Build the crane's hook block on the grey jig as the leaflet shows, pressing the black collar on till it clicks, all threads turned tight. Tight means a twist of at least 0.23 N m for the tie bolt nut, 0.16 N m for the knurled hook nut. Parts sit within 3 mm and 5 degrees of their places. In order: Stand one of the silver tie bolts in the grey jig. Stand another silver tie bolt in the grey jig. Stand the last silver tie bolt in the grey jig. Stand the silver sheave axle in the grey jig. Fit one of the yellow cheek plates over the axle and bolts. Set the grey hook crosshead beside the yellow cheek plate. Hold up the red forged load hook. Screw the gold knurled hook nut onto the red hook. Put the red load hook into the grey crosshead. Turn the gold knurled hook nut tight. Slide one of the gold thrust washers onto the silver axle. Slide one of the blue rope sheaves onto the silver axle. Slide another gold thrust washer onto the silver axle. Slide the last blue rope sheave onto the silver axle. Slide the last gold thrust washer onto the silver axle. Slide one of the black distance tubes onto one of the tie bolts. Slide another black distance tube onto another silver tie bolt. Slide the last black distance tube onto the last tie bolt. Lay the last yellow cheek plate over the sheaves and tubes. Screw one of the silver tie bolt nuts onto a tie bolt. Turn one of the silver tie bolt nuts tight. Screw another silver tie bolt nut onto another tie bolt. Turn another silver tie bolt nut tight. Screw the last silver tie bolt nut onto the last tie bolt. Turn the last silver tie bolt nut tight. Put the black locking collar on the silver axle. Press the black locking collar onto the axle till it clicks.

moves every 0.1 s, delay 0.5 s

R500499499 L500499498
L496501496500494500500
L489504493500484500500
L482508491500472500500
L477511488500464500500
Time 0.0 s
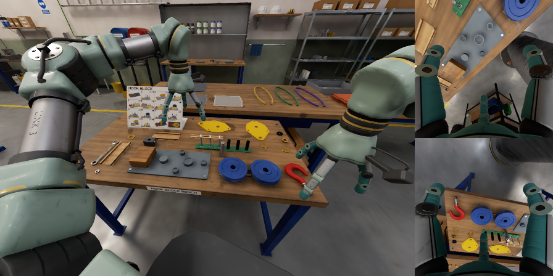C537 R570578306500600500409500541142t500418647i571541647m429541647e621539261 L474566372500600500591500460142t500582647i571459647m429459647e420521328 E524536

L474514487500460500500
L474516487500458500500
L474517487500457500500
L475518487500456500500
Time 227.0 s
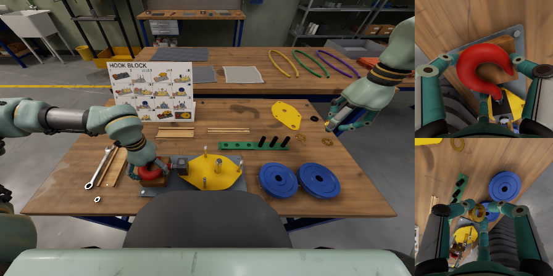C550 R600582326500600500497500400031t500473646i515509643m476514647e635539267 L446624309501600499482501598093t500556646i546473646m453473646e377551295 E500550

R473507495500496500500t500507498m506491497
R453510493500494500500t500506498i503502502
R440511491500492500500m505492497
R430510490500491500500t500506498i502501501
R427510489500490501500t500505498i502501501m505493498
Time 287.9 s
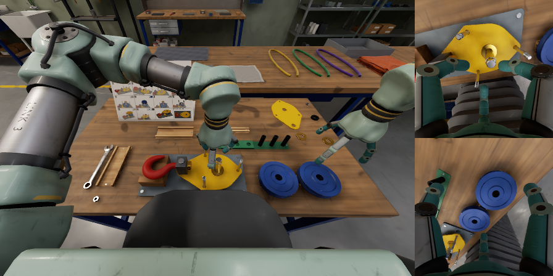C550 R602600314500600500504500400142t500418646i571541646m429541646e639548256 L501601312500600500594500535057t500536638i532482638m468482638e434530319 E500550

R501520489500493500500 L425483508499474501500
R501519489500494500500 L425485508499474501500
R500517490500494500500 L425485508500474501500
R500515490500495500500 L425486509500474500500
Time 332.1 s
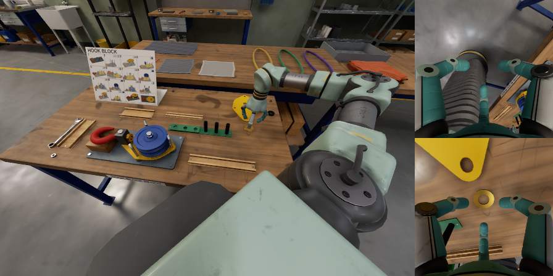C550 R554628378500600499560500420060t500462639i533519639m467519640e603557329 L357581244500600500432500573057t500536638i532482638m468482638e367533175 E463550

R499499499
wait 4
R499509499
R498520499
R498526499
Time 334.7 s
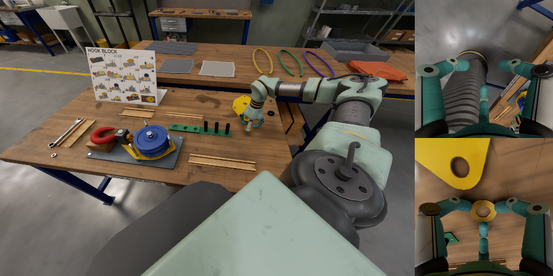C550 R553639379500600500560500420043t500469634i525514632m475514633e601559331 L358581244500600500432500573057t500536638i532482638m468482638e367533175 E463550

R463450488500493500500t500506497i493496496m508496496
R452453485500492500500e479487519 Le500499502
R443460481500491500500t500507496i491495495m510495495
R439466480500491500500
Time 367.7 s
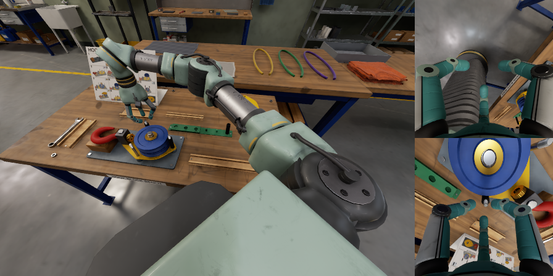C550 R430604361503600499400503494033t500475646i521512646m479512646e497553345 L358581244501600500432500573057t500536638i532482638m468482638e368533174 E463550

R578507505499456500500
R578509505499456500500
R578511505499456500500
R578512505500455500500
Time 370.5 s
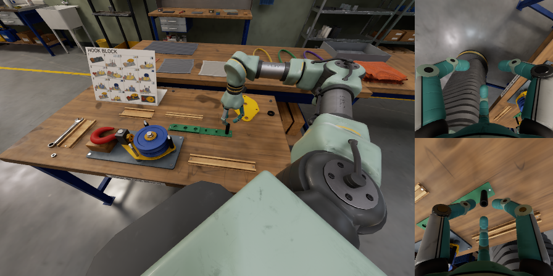C550 R523616369500600500537500407035t500474646i522513647m478513646e588553341 L358581244500600500432500573057t500536638i532482638m468482638e367533175 E463550

Rt500503500i496498500m503498500
Rt500504500
Ri496498500m503498500
Rt500504500i496497500m504498500
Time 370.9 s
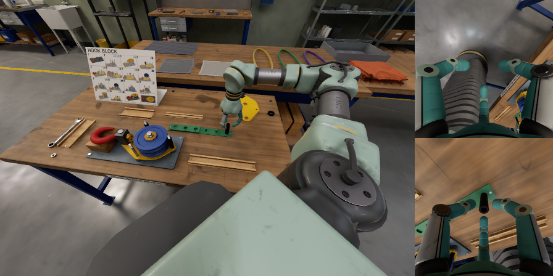C550 R523622368500600500537500407035t500474646i522513647m478513646e588555342 L358581244500600500432500573057t500536638i532482638m468482638e367533174 E463550

Rt500504500i496497500
Rt500504500i496497500m504498500
Rt500504501i495498500m504498501
Rt500504501i495498500
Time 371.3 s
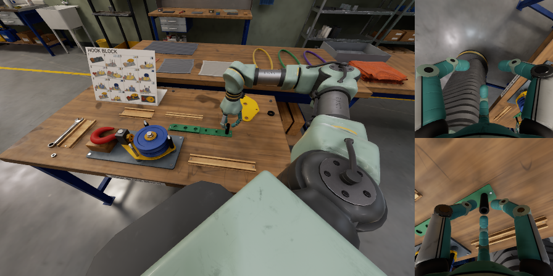C550 R523622368500600500537500407029t500478646i519511647m480511646e588555342 L358581244500600500432500573057t500536638i532482638m468482638e367533175 E463550

Rt500504500i495497500m504497500
Rt500503499i496498498m504498498
Rt500507496i490494494m510494494
Rt500512494i484491490m515491491
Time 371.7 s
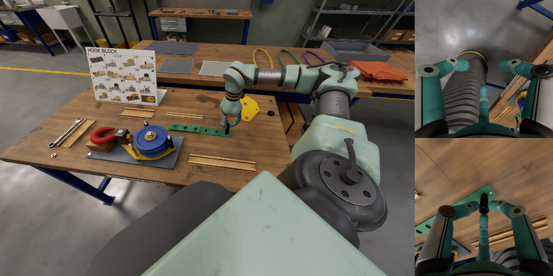C550 R523622368500600500537500407020t500482646i515508647m484509646e588555342 L358581244500600500432500573057t500536638i532482638m468482638e367533175 E463550

Rt500513493i484490490m517490490
Rt500511495i487492492m514492492
Rt500508496i489494494m511494494
hold
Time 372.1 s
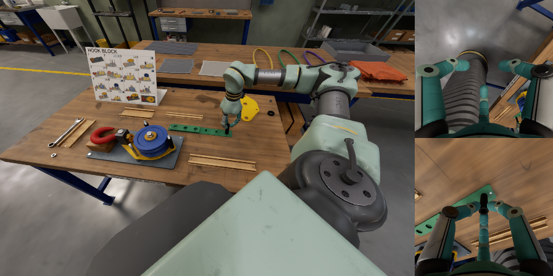C550 R523622368500600500537500407015t500484647i513508647m486508647e588555342 L358581244500600500432500573057t500536638i532482638m468482638e367533175 E463550

Rm511493494
hold
hold
R501494499
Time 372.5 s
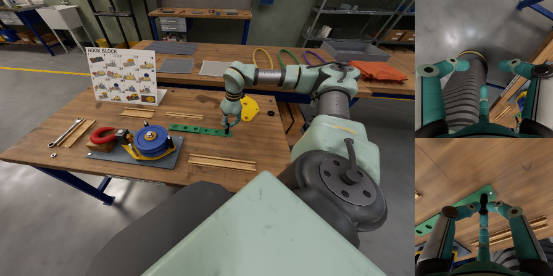C550 R523622368500600500537500407014t500485646i512507646m486508647e588555342 L358581244500600500432500573057t500536638i532482638m468482638e367533175 E463550

R501488499
R501477499
R499468498
R495458496
R488451494t500510495i488493493m513493493
R474448489500501500500t500512494i486492491m515492491
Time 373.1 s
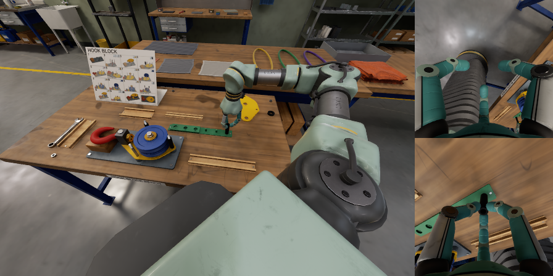C550 R523622368500600500537500407014t500485646i512507646m486508647e588555342 L358581244500600500432500573057t500536638i532482638m468482638e367533174 E463550

R461448484499502500500t500513493i485491490m516491490
R449454479t500512494
R442460476499502499500
R438468473500502499500i485492491e443478521
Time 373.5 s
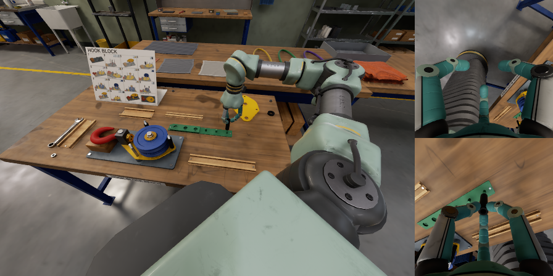C550 R522612368499600500537501407014t500485646i512507646m486508647e588553341 L358581244500600500432500573057t500536638i532482638m468482638e367533174 E463550

R435473472500503500500e438480519
R434479471
R433482472500503501500
R433486472
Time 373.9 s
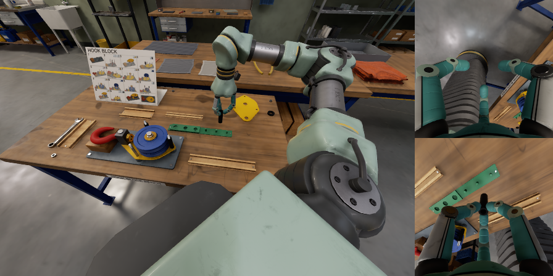C550 R510597363499600500535500406013t500485646i512506646m487508646e580547345 L358581244500600500432500573057t500536638i532482638m468482638e367533175 E463550

R432488472500502500500
R432491472500502500500
R432493471500502500500
R432495471500503501500
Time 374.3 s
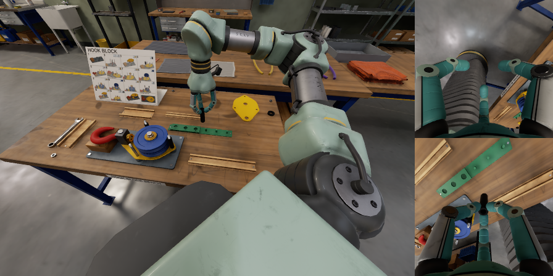C550 R490589355500600500533500406013t500485646i512507646m487508646e562541352 L358581244500600500432500573057t500536638i532482638m468482638e367533174 E463550

R432497471
R432499472500503501500
R432502472
R434506472500502501500
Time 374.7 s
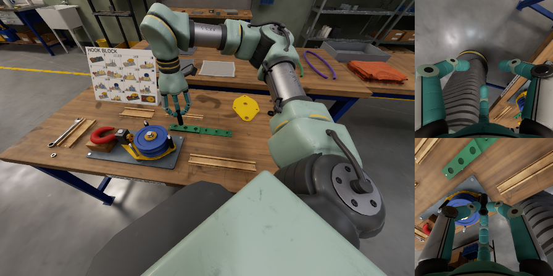C550 R468585346500600500531500405013t500485646i512507646m487508646e540537354 L358581244500600500432500573057t500536638i532482638m468482638e368533174 E463550

R437510473500502501500
R448515478
R461516483
R478512490500501500500
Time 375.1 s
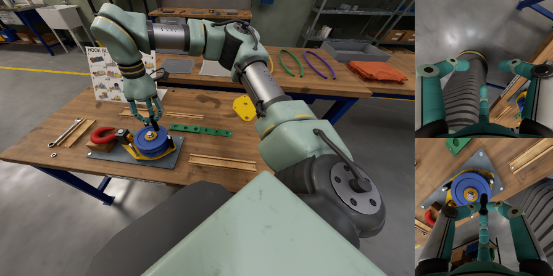C550 R447585338500600500528500404013t500485646i512507646m487508646e518536351 L358581244500600500432500573057t500536638i532482638m468482638e368533174 E463550

hold
hold
hold
R502499500501500501500
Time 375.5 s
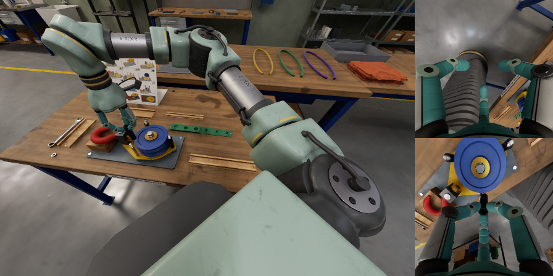C550 R427589330500600500526500403013t500485646i512507646m487508646e498537344 L358581244501600500432500573057t500536638i532482638m468482638e368533175 E463550

hold
hold
hold
R503500499500500501500
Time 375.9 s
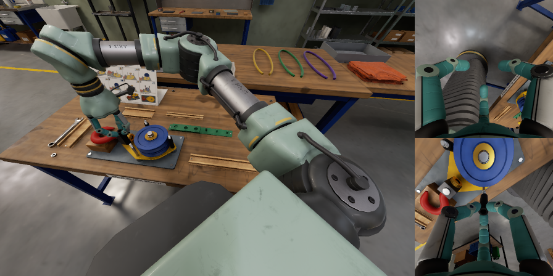C550 R423591328500600500525500403013t500485646i512507646m487508646e492539341 L358581244500600500432500573057t500536638i532482638m468482638e368533175 E463550

R503501499500500502500
R504504499501500502500
R503507500
R503510500
R502512500m515490491
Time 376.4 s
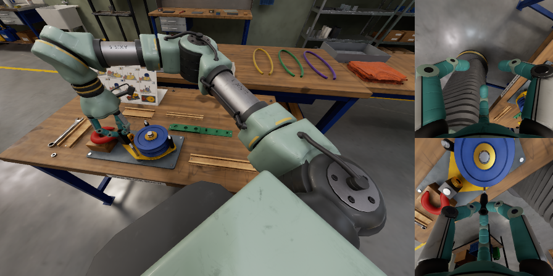C550 R423591328500600500525501403013t500485646i512507646m487508646e492539341 L358581244501600500432500573057t500536638i532482638m468482638e368533175 E463550

R502509500
R502505500
hold
hold
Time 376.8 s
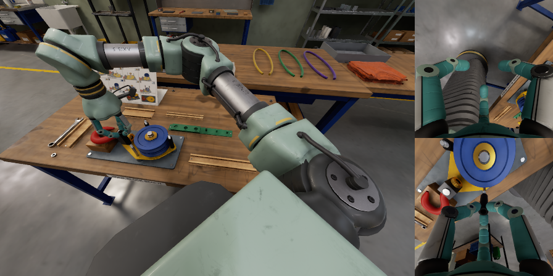C550 R424593328498600501525502403013t500485646i512507646m487508646e493541342 L358581244501600500432500573057t500536638i532482638m468482638e368533175 E463550

hold
hold
hold
hold
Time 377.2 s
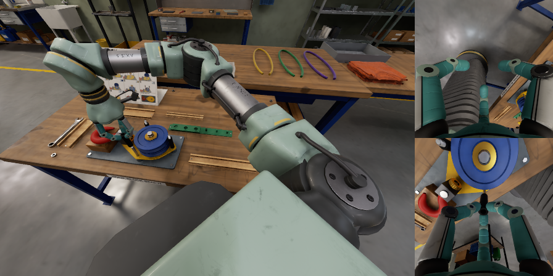C550 R424596328498600501525502403013t500485646i512507646m487507646e494543343 L358581244501600500432500573057t500536638i532482638m468482638e368533174 E463550

R502498500
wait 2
R502512500
R502525500
R502538499
R502542499
R502537499
R502528500
R501516500500500501500
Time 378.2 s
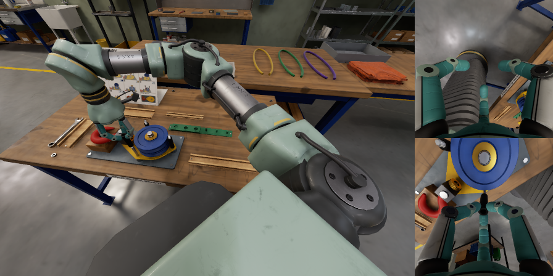C550 R424598328498600501525502403013t500485646i512507646m487507646e494543343 L358581244500600500432500573057t500536638i532482638m468482638e368533175 E463550

hold
hold
hold
R502499500
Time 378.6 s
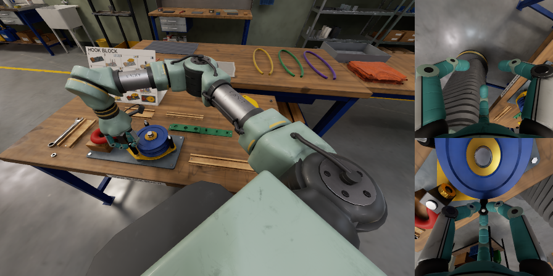C550 R424610328498600501525502403013t500485646i512507646m486507646e494551344 L358581244501600500432500573057t500536638i532482638m468482638e368533174 E463550

hold
Rt500506497i492496496m508495496
R502498500t500499500i500499500m501500500
R502497500t500498500i501501500m499501500
R502496500t500497500i502501500m498501500
R502493500t500496500i503502499m497501499
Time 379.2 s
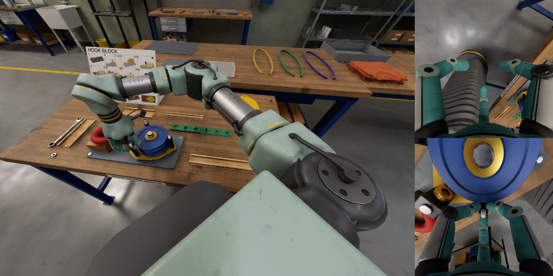C550 R424613328498600501525502403013t500485646i512507646m486508646e494555344 L358581244500600500432500573057t500536638i532482638m468482638e368533175 E463550

R502487499t500494500i506503499m495502499
R502480500t500491500i508504500m494504500
R503473500500501500500t500483500i514508501m488507500
R508471504500505500500t500480500i518511501m482511500
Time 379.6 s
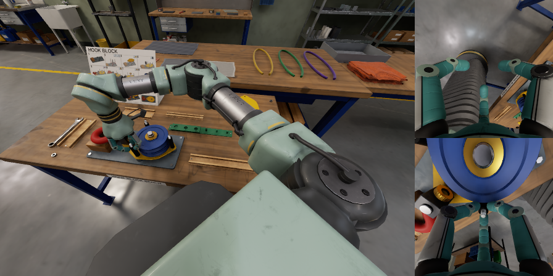C550 R424613328498600501525502403017t500483646i513508647m485509647e494554344 L358581244501600500432500573057t500536638i532482638m468482638e368533175 E463550

R518473510500510500500t500476500i522513500m478513500e512489506
R532480519500517500500t500476500i524514500m476514500
R546486528500524500500
R556491534499528500500
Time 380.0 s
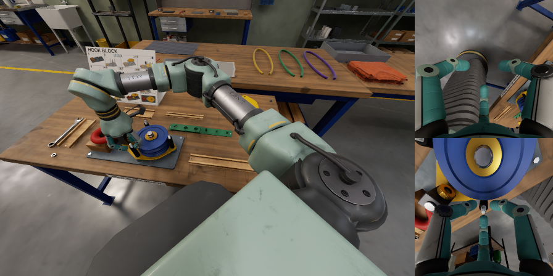C550 R424609328497600501525502403031t500475646i520511646m479512646e494552344 L358581244500600500432500573057t500536638i532482638m468482638e368533175 E463550

R562495538499531500500
R564498539499532499500
R564500539500532499500
R564502539500532499500
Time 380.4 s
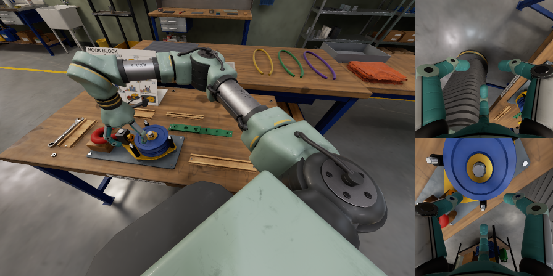C550 R430602332498600502514502401090t500446647i545526647m454526647e498548346 L358581244501600500432500573057t500536638i532482638m468482638e368533175 E463550

R564504540500532500500
R564505540499532500500
R564506540499532500500
R564506539499532499500
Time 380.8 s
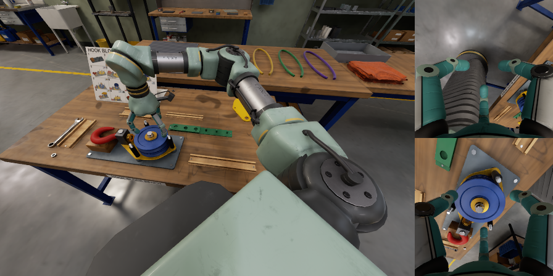C550 R448601344498600502481501402102t500441646i551530647m449530646e516549353 L358581244500600500432500573057t500536638i532482638m468482638e368533174 E463550

R564508539500532499500
R564509539500533499500
R564509539500533500500
R563509539500532500500
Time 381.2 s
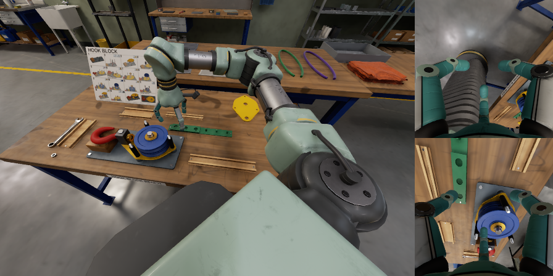C550 R467602356499600502448501414102t500441646i551530647m449530646e536551356 L358581244501600500432500573057t500536638i532482638m468482638e368533174 E463550

R563510539500532500500
R563511539500532500500
R563512539500532500500
R563513539500532500500
